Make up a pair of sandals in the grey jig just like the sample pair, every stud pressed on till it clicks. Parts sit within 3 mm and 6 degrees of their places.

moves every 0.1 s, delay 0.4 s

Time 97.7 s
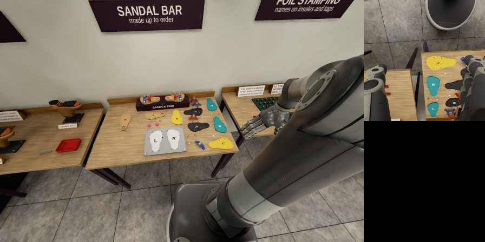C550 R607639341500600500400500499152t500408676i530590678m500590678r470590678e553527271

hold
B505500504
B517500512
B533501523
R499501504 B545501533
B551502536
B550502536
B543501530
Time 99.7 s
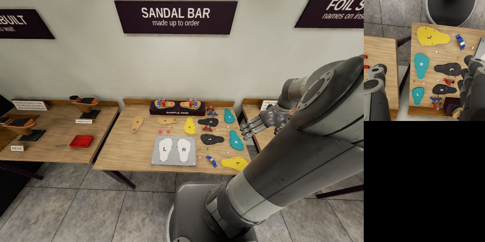C549 R607639342500600500400500499152t500408676i530590678m500590678r470590678e553527272

R490501523500516500500
R485502533500523500500
R481504542500529500500
R478506546500532500500t500503500i500497500m500497500r500497500
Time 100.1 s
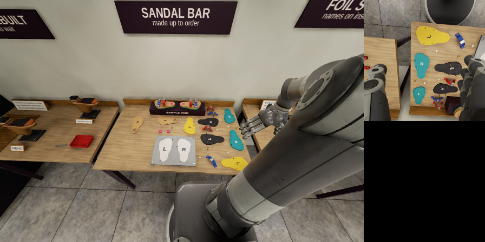C549 R607639343500600500400500503152t500408676i530590678m500590678r470590678e553527272

R477508549500534500500t500511500i500489500m500489500r500489500
R477510550501535500500t500511500i500488500m500488500r500488500
R478513549501535500500t500510499i500489499m500489499r500489499
R478515548501535500500t500508499i500490499m500490499r500490499
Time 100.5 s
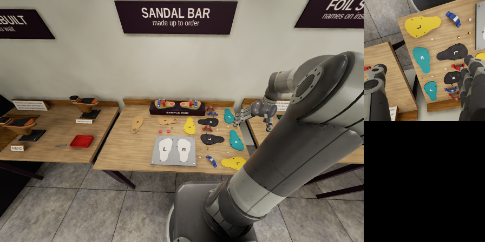C550 R598640361500600499411500546152t500408676i530589678m500589678r470589678e557530282

R478518548501535500500t500507500i500489500m500489500r500489500
R478521547501534500500t500506500i500495500m500495500r500495500
R479524546501532500500t500507500i500495500m500495500r500495500
R480526545501531500500t500503500i500498500m500498500r500498500
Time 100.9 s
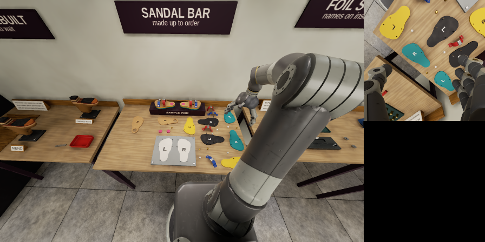C550 R590645380500600499442501581132t500420676i530576678m500576678r470576678e559535294

R481530543501530499500t500510502i500491501m500491501r500491501
R481533541501529499500t500502499i500499500m500499500r500499500
R483537538502527500500t500504500i500497500m500497500r500497500
R485540535502525500500t500500499i500503500m500503500r500503500
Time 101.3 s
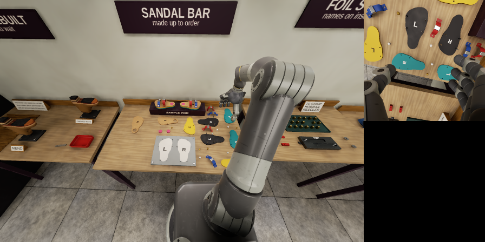C550 R580655401499600499489501599117t500428676i530568678m500568678r470568678e558545312

R487544530501522500500i500502500m500502500r500502500
R489547525501518500500
R493548519502513500500
R496545512502509500500
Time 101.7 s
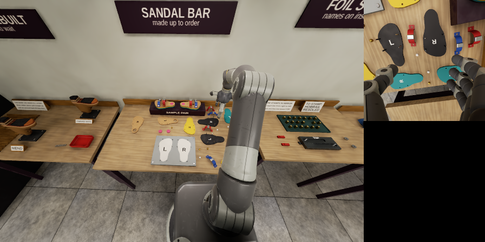C550 R572670418500600499532501595108t500432677i530564678m500564678r470564678e554559329

R499534506
R500521502501501500500
R501510500
hold
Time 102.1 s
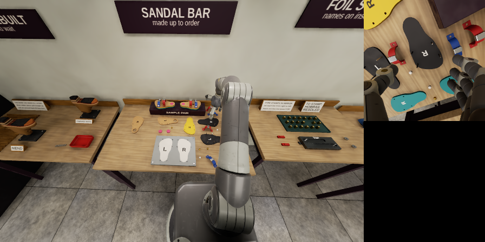C550 R568690428500600499555501584110t500432676i530566678m500566678r470566678e551576341

hold
hold
hold
R499506500
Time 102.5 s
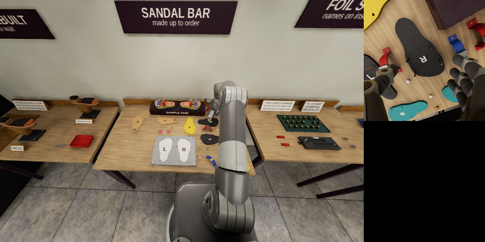C550 R567699430500600500557501582110t500432676i530566678m500566678r470566678e551583344

R499513500
R499519500500500499500
R500521500
R500520499
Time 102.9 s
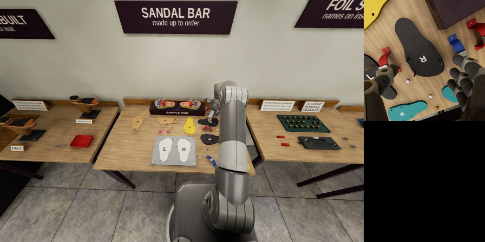C550 R567699430500600500557500582110t500432676i530566678m500566678r470566678e551583344

R500518500
R500516500
R500512500
R500507500
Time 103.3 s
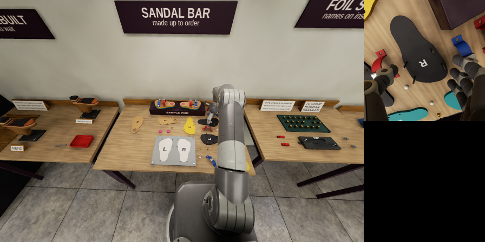C550 R567707430500600500557500582110t500432676i530566678m500566678r470566678e551587346

hold
hold
Rt500505500i500497500m500497500r500497500
Rt500513500i500489500m500489500r500489500
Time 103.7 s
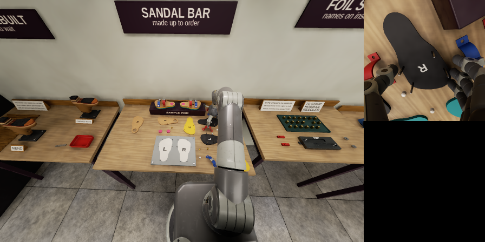C550 R567714429501600500557500582110t500432676i530566678m500566678r470566678e551591347

Ri500489500m500489500r500489500
Ri500489500m500489500r500489500
Rt500493500i500488500m500501500r500488500
Ri500488500r500488500
Rt500498500i500501500m500500499r500501500
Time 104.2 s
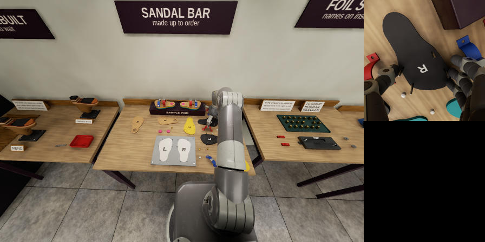C550 R567714430500600500557500582098t500439676i530560678m500560678r470560678e551592348

Rt500506500i500501500m500495500r500502500
Rm500494500r500502500
hold
hold
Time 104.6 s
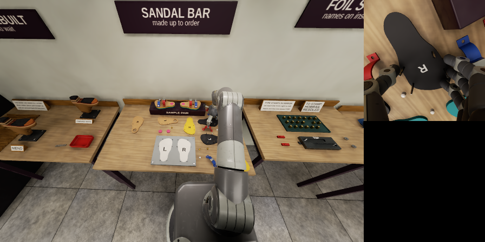C550 R567714430501600500557500582101t500435677i530546678m500559678r470546678e551592348

Ri500499500m500496500r500498500
Rt500503500
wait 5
Rt500503500i500499500m500497500r500498500
hold
hold
Rt500503500i500499500m500497500
hold
hold
R500497500
R500494500
R500491500t500503500i500499500m500497500
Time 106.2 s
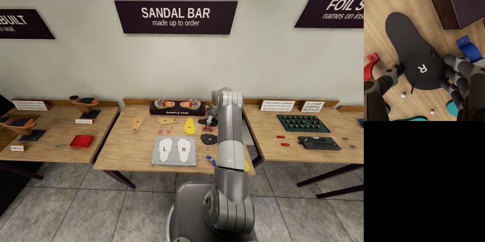C550 R567714430501600500557500582090t500441676i530548678m500555678r470548678e551592348

R500489499
R500488500m500496500
R500488500
R500488500
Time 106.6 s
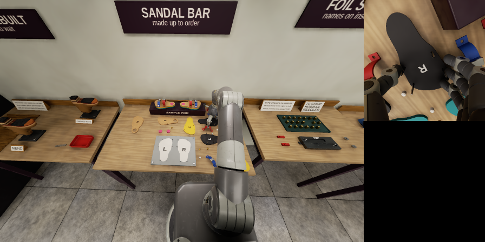C550 R567712430501600500557500582089t500442676i530548678m500554678r470548678e551591347

R500487500
R499480499500499500500
R496473496500497500500
R485473484500489500500
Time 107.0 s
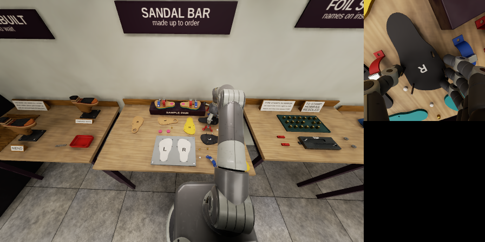C550 R567707430501600500557500582088t500442676i530547678m500554678r470547678e551588346

R473477472499481500500t500503500e496461480
R465484464499476500500i500499500r500499500e494461478
R463492461499474500500
R461498460499474500500
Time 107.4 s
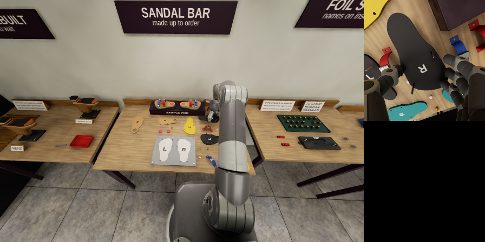C550 R566698428501600500553499585088t500442676i530547678m500553678r470547678e550582344

R461499461499473500500
R461499461499473501500m500496500r500499500
R462500461499474500500
R463500461499474500500
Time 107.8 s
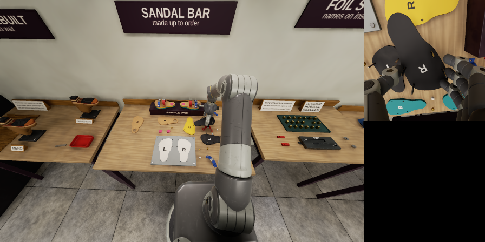C550 R548692410501600501514499599087t500443676i530546679m500553678r470547678e546562332

R462500461499474500500
R462499461499474500500
R461499461499473500500
R462501460499473500500
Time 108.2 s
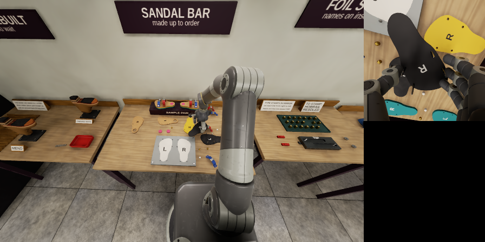C550 R533692395501600501478500598086t500443676i530546679m500553678r470547678e542554326

R463503461499474500500
R468507467500478501500
R474513474500482501500
R485515484499490500500
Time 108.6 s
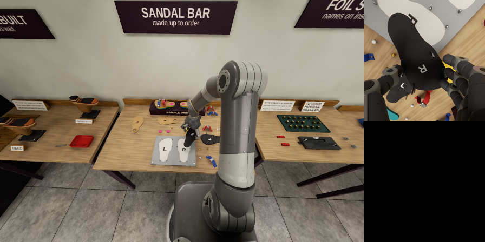C550 R516692378501600501440500580086t500443676i530546679m500552678r470547678e538547319

R494513494499496500500
R499508499
hold
hold
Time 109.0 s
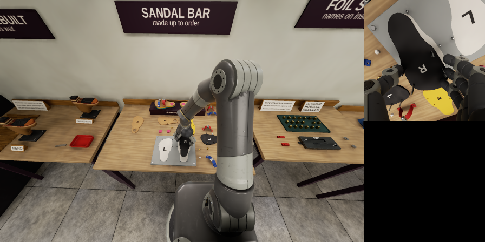C550 R503697364500600501418500557086t500443676i530546679m500552679r470547678e532545316

hold
R500505500500500501500
R499510500499500502500
R499515500
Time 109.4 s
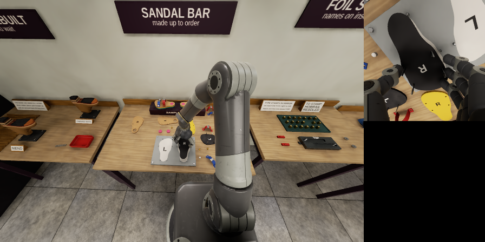C550 R502700363500600501417500556086t500443676i530546679m500552679r470547678e531547319

R500516500500500501500
R500513499500500501500
R500508499t500503500i500499500r500499500
R500505500
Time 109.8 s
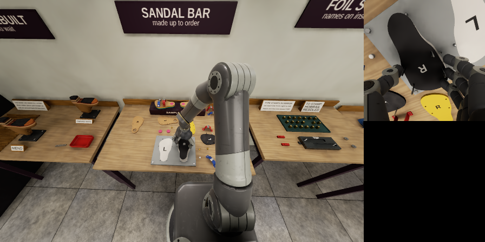C550 R502703364499600500417499556086t500443676i530546679m500552679r470547678e532549320

R500505500
R500506500i500499499m500497499
R500506500
hold
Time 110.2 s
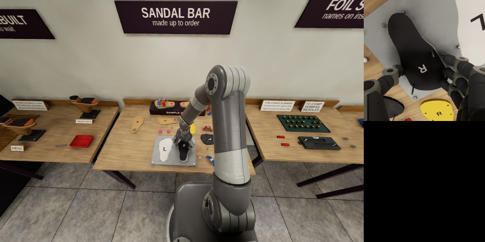C550 R502708363498600500417498556086t500443676i530546679m500552679r470547678e531552324

hold
hold
Rt500501500m500499500
R500500500t500499500m500501500
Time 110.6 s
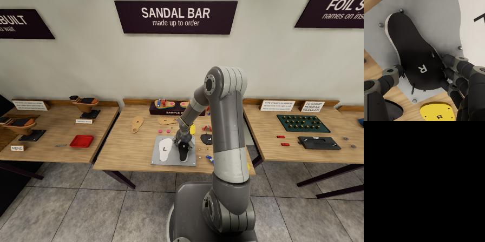C550 R502711363498600500417498556085t500444676i530545678m500552678r470546678e530554326

Rt500498500i500502500m500502500r500502500
Rt500497500i500503500m500503500r500503500
Rt500496500i500505500m500504500r500505500
Rt500492500i500512500m500507500r500512500
Rt500490500i500517500m500510500r500516500
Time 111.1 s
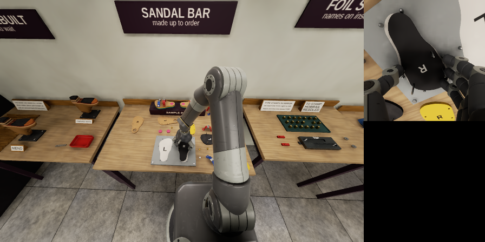C550 R502711363498600500417498556086t500443676i530545678m500553678r470546678e530554326

Rt500494499
hold
Ri500503500
hold
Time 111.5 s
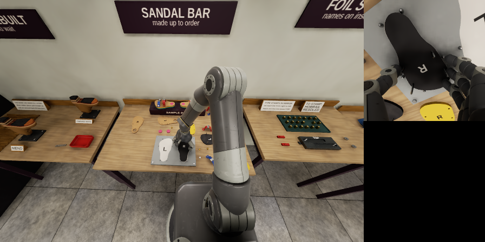C550 R502711363498600500417498556097t500438676i530553678m500558678r470554679e530554326

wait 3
R500497500
R500492500
R501488500t500498500i500502500m500502500r500502499
R500485500
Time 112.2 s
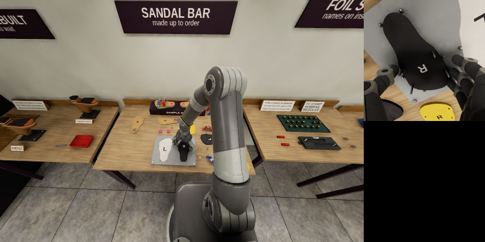C550 R502711363498600500417498556107t500434675i530564678m500564678r470564678e530554326

R500481499500501500500r500502500
R501478499500502500500r500501500
R505482501500511500500
R511491504500526500500
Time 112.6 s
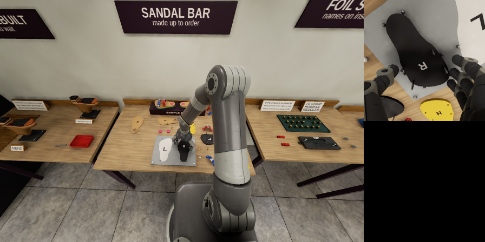C550 R502707364498600500417498556109t500433675i530565678m500565678r470565678e531552324

R514498505499537500500
R516500506499540500500
R517500505500540500500
R516500505500539500500
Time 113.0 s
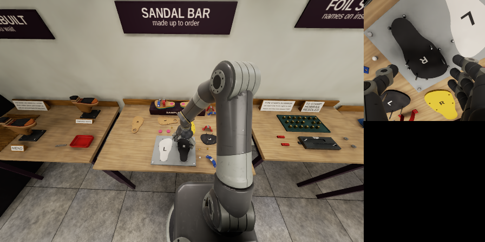C549 R503699364498600501426498567110t500432675i530566678m500566678r470566678e533547319

R516500505500539499500
R516500505500539499500
R516500505500539500500
R516500505500539500500
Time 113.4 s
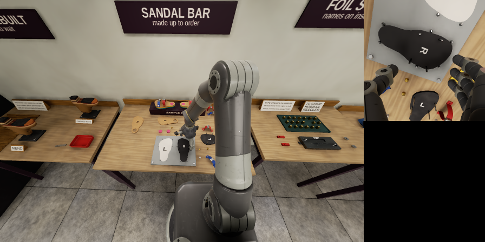C550 R511699366498600501478499597111t500432675i530566678m500566678r470566678e531545317

R516500505500539500500
R516500505500539500500
R516500505500539500500
R516500505500539499500e494502502
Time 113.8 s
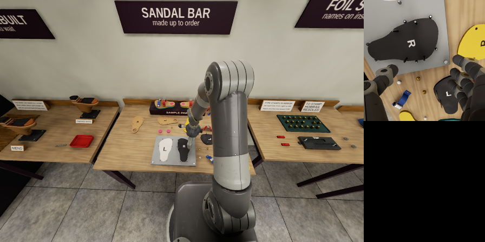C550 R518699368499600501537499593111t500432675i530566678m500566678r470566678e528545316

R516500505500539499500e494503502
R516500505500539500500
R516500505500539500500
R516499505500539500500
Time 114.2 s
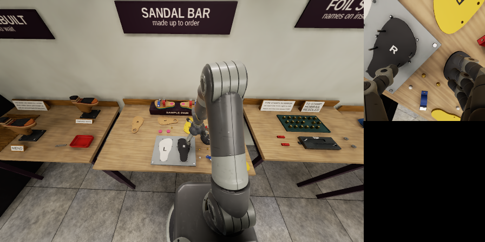C550 R525699371500600501584499554111t500432675i530566678m500566678r470566678e524546316

R516500505500539500500
R516500505500539500500
R516500505500539500500
R516500505500539500500
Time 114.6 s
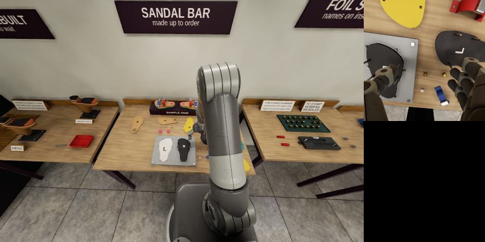C550 R532699373501600501600499496111t500432675i530566678m500566678r470566678e522547318

R517500505500539500500
R516500506500539500500
R516500505500539500500
R516500505500539500500
